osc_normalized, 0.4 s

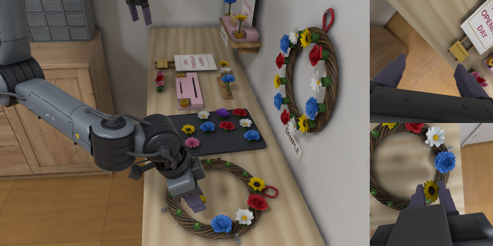R 273 -505 90, 35 -11 -93, -30 -96 0, 29. L 445 404 176, 14 -7 -99, 27 -96 11, 94. Base. Camera 74 -872 644, 33 71 -62, 91 -41 0

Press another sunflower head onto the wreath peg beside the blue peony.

[-0.041, -0.100, -0.142, 0.003, -0.004, -0.013, 0.45, 0.000, 0.000, 0.000, 0.000, 0.000, 0.000, -1.00, 0.000, 0.000, 0.000]
